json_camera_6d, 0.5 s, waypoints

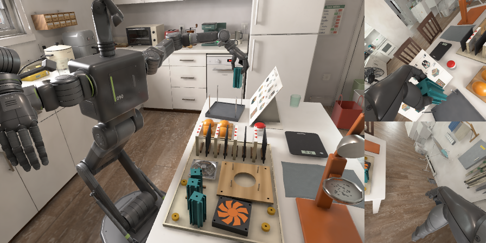R -341 66 534, 6 88 47, 57 36 -74, 96, tips 15 -12 123, 21 106 124, 4 106 125, -13 107 122, -28 104 102. L 338 -299 1339, 6 88 47, -84 -21 50, 31, tips 15 -23 124, 24 -68 125, 6 -69 125, -10 -43 56, -22 -42 51. Base. Camera 1452, -6 -88 -47
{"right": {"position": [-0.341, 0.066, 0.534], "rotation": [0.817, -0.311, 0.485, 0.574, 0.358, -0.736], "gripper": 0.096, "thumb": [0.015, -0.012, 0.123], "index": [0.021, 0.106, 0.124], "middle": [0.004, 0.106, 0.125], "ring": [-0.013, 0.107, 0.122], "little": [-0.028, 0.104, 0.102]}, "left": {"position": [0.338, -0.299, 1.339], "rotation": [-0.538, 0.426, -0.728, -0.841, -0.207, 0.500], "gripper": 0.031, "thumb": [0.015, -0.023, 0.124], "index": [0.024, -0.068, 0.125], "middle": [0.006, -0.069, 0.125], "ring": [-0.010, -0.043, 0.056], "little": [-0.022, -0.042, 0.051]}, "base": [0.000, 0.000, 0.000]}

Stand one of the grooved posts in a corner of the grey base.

{"right": {"position": [-0.341, 0.066, 0.534], "rotation": [0.817, -0.311, 0.485, 0.574, 0.360, -0.736], "gripper": 0.096, "thumb": [0.015, -0.012, 0.123], "index": [0.021, 0.106, 0.124], "middle": [0.004, 0.106, 0.125], "ring": [-0.013, 0.107, 0.122], "little": [-0.028, 0.104, 0.102]}, "left": {"position": [0.394, -0.346, 1.435], "rotation": [-0.428, 0.454, -0.781, -0.901, -0.150, 0.407], "gripper": 0.016, "thumb": [0.017, -0.041, 0.119], "index": [0.022, -0.057, 0.122], "middle": [0.005, -0.060, 0.122], "ring": [-0.010, -0.043, 0.056], "little": [-0.022, -0.042, 0.051]}, "base": [0.000, 0.000, 0.000]}
